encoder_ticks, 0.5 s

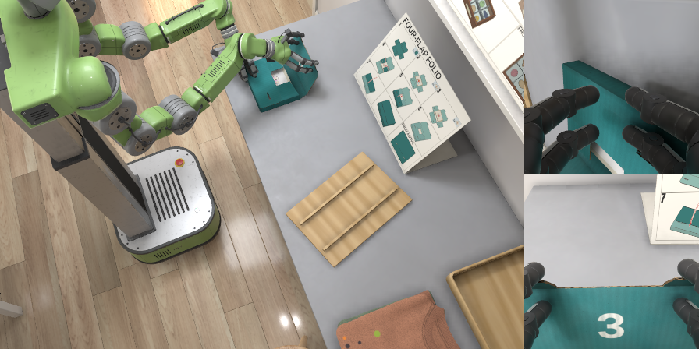R joints -25 6 40 56 -12 -62 140, 716 -4 120, 83 -3 -55, -3 -100 0, 108, tips 19 -62 147, 18 62 146, -18 62 147, -18 -62 147. L joints 3 -14 59 51 83 -111 -48, 513 35 53, 9 -72 -69, -5 69 -73, 20, tips 18 18 146, 18 -18 147, -18 -18 146, -18 18 147. Torso joints 699. Base. Camera 263 -984 1538, 9 40 -91, 93 -37 -7
1762,2121,2500,2689,1914,1345,3645,108,19,-62,147,18,62,146,-18,62,147,-18,-62,147,2077,1893,2718,2628,2988,782,1498,20,18,18,146,18,-18,147,-18,-18,146,-18,18,147,699,0,0,2048

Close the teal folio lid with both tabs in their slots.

1734,2075,2397,2755,1618,1547,3805,108,19,-62,147,18,62,147,-18,62,147,-18,-62,147,2080,1900,2707,2614,2993,783,1494,20,18,18,146,18,-18,146,-18,-18,146,-18,39,149,698,0,0,2048
